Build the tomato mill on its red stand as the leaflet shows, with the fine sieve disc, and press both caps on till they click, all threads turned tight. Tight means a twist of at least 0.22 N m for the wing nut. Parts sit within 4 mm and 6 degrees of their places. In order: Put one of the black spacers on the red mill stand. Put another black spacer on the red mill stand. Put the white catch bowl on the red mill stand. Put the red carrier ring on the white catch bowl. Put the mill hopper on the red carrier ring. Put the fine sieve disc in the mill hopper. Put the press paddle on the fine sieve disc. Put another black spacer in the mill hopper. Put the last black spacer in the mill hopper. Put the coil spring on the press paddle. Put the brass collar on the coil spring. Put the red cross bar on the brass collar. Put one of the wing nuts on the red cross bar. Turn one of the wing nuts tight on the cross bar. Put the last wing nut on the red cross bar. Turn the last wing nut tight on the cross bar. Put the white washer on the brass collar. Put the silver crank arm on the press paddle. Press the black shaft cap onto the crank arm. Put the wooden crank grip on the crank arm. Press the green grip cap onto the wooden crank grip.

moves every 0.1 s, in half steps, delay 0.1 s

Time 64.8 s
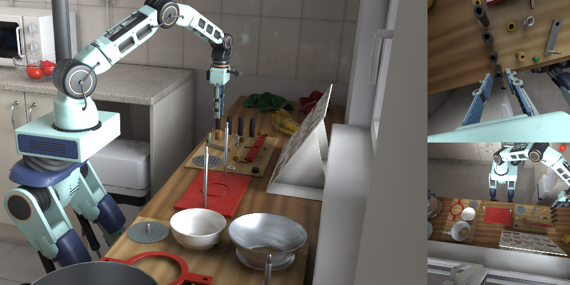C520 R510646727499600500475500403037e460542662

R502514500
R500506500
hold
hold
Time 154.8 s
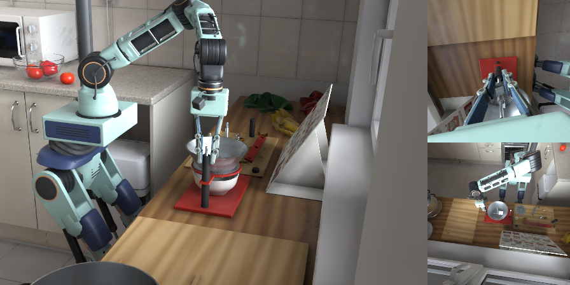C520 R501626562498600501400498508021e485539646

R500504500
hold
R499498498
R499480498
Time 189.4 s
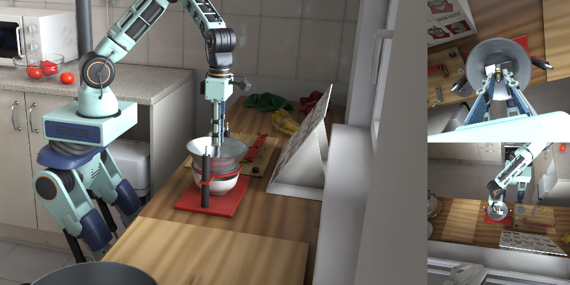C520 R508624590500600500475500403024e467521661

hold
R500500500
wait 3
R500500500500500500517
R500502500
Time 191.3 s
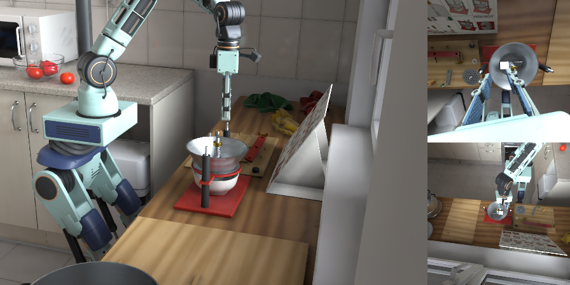C520 R515607605500600500503500400041e457514666

R548516614501440502500e485500529
R545534608502444499500e497508528
R542552599502448499500
R541566595502450499500
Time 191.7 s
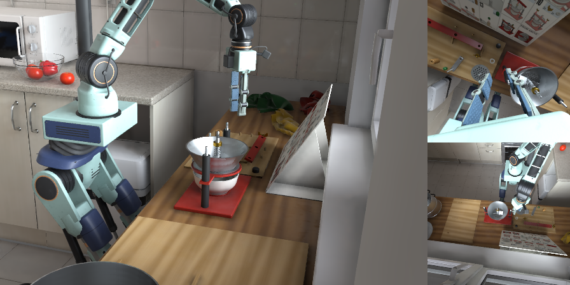C520 R525612629499600500545500411041e454515673

R539572593500452500500
R536574592501454498500e527530530
R538576589501454498500
R538576589502454499500
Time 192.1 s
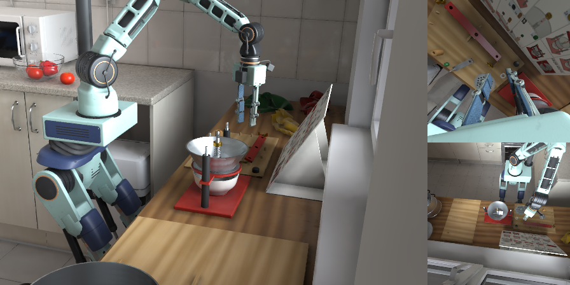C520 R533628650499600500575501433041e459521680

R538574589502454499500
R534568582501458498500
R528560569499464498500e524540527
R521546548501476498500e518534520
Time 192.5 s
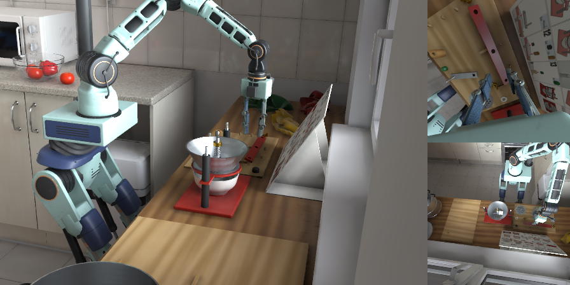C520 R541644668499600500592501462041e466530685

R510534524501488498500
R503518505
R501510502
R501504502500500500500
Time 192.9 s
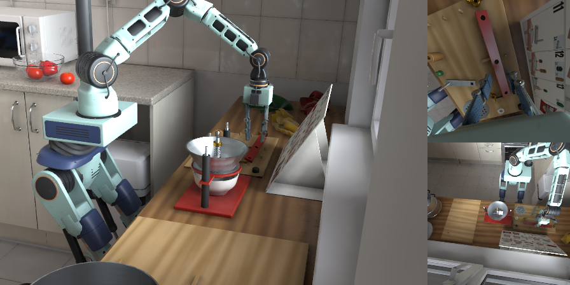C520 R543650673500600500595500470041e469535688

R500502500
hold
hold
R501526496502498499505
R501550496502496499500
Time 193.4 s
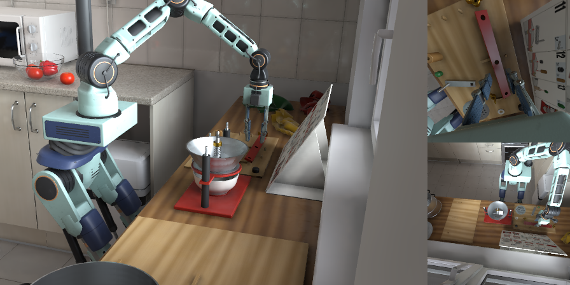C520 R543651673499600500595500470041e470535688

R499550496
R499532498
R499516498
R501508502
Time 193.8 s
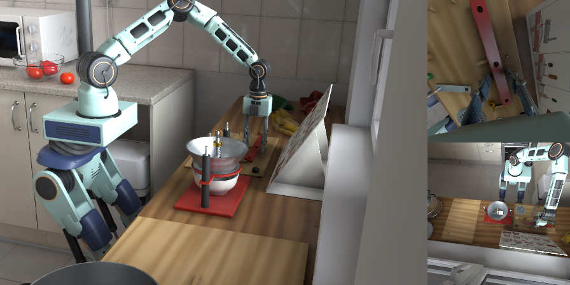C520 R543660673499600500596501472046e473539688

R499504502
hold
R500500500
hold
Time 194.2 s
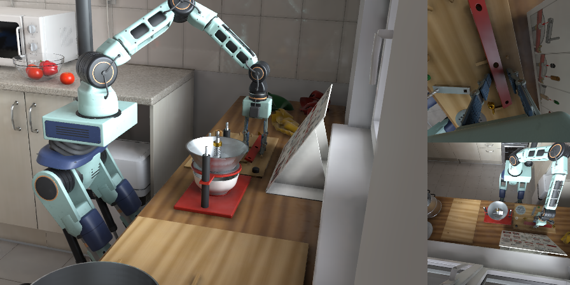C520 R543661673500600501596501472046e474540688

R500500500500500500476
hold
hold
hold
hold
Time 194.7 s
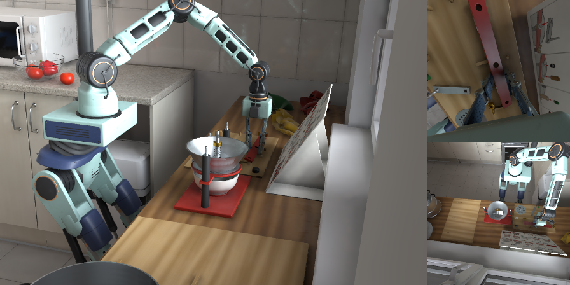C520 R543661673500600501596501472030e474540688

hold
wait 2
R498470494499506498500
R495444487499516496500e472468503
R487436474499532496500e467464507
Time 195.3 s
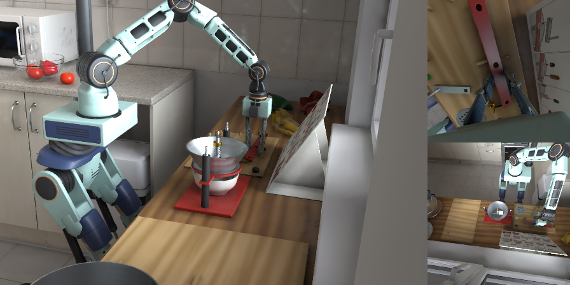C520 R543659672500600500595500470030e473538688

R484446463499546496500e469468506
R483450459497552495500
R481454459495552495500
R481454459495552495500
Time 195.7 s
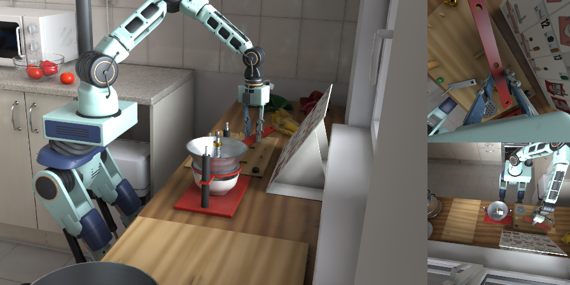C520 R540646665504600498581495442030e465531689

R483454459495552497500
R481454459495552497500
R481456459495552497500e480496518
R481456459493552498500
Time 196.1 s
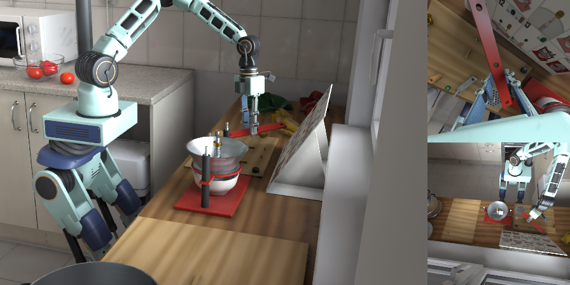C520 R536636656506600492551490415030e459527691

R483454459493554498500
R481454458494552500500
R481454458492552500500
R481456459492552500500e502514516
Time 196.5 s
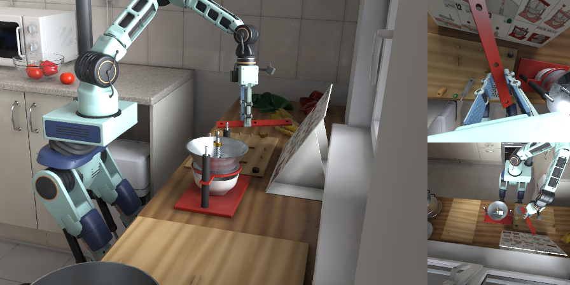C520 R531626647503599486513486402030e456526694

R481456459492552500500e508518514
R481456458492552502500e514516505
R481456458495552503500e518514499
R481458458495552503500
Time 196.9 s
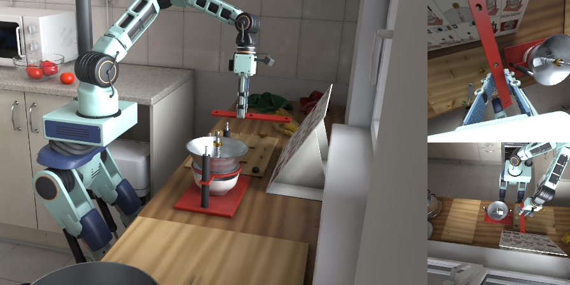C520 R527616638495598480473480406030e457529696

R479460460493552504500
R479470460493554504500
R481482459495552503500
R481488458495552505500e541526481
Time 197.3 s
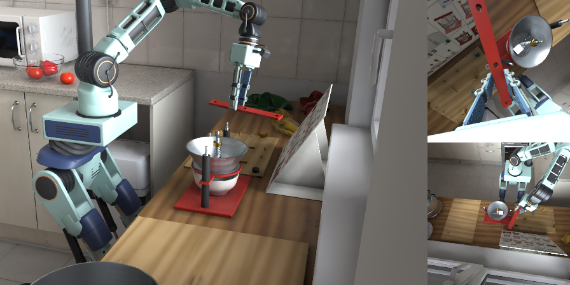C520 R522608629484597480439474425030e462532694

R479490460495552505500e542528479
R481492459495552505500e542526470
R479496460498552507500e542524464
R479502460498552507500
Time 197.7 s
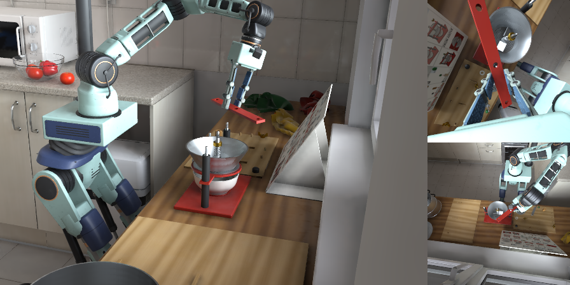C520 R518606620473595485416469456030e471538689

R481504459498552507500
R479508460498552507500
R482510461500550506500
R483508465500546506500
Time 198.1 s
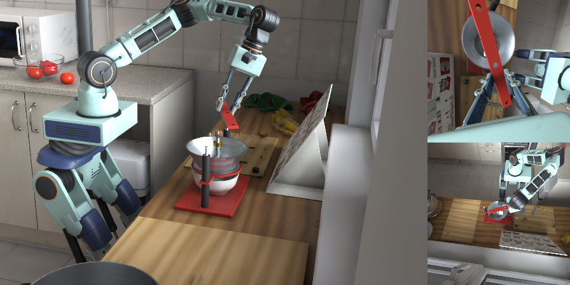C520 R514607611464593497407464493030e480543679

R486508471499540504500e516500452
R489512480501528502500e507496465
R493514487500516500500e507502480
R497510495e506504492
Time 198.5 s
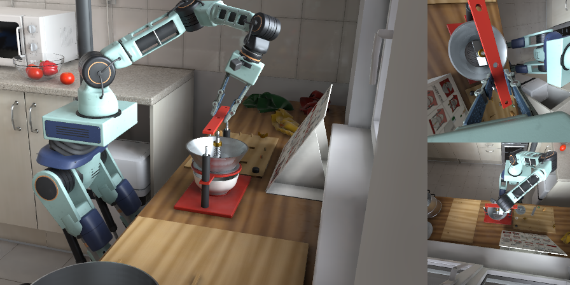C520 R511609605461592509411460521030e485544669

R499502498498502501500e502500499
hold
hold
hold
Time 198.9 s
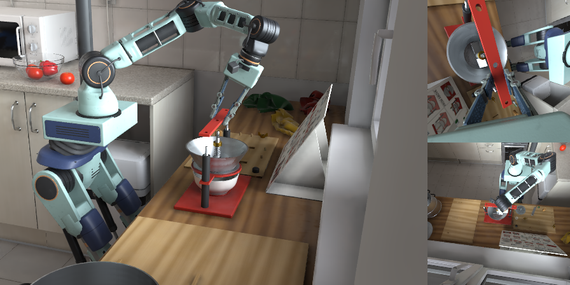C520 R510610604461592510412460524030e485544668

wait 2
R500500500
hold
R499500498
R502502485
R506506467
R507510463502502501500
R505514470
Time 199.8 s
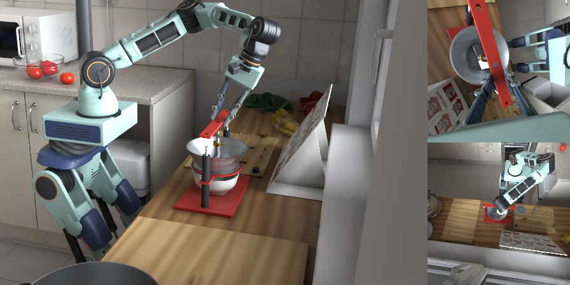C520 R511611601461592510412460524030e486545665

R502514483
R501514496
R500516500
R501516502
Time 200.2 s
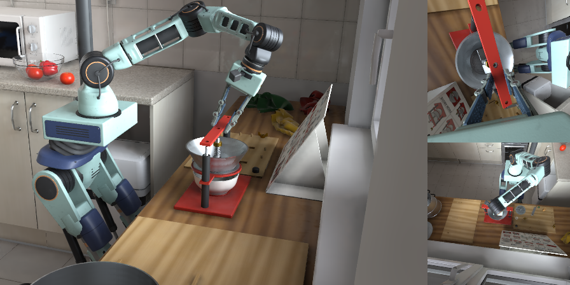C520 R511614596461591511412459525030e488547661

R501516502
R500518500
R500518500
R500516500e505512505
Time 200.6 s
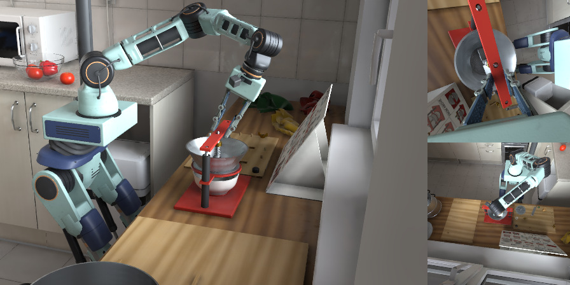C520 R511618597461591511412459525030e489549661

R500516500e505512505
R500516500e503508503
R500510500e501504502
Re501504502
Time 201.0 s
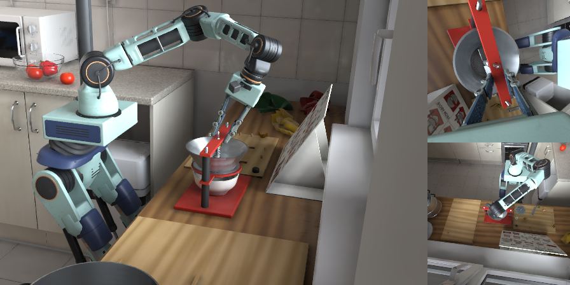C520 R511622596461591511412459525030e490551662

hold
hold
R500500500
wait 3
R500500500500500500516
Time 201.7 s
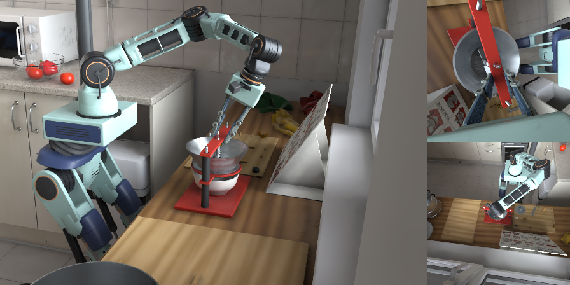C520 R511622597461591511412459525029e490551662

R500502500
hold
R500502500
R502494499
